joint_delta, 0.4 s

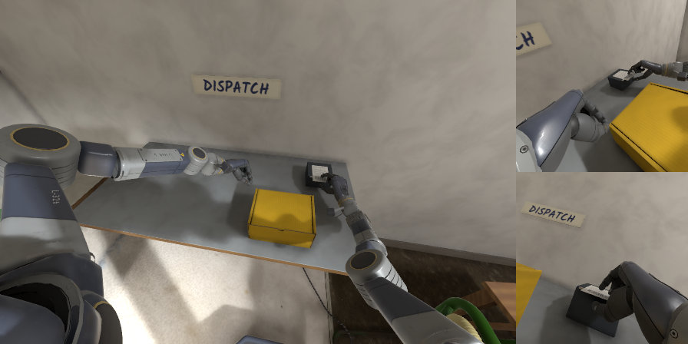R joints 5 51 47 9 90 -50 -125, 767 -172 79, 72 48 -51, 58 0 82, 14, tips 15 27 124, 15 67 125, 6 44 74, -10 40 66, -22 39 60. L joints 41 98 -124 76 -10 17 135, 611 137 176, 2 -42 -91, -89 41 -20, 0, tips 14 -41 124, 17 -50 125, 7 -43 72, -10 -40 64, -21 -39 57. Torso joints 619. Base. Head 10 42. Camera 117 15 686, 73 13 -67, 17 -98 0

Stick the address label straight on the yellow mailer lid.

R521523504446503504466501t500499500i500500500m499500500r500500500l500500500 Lt501496499i501503499m500500495r500499496l501499498 B500500500
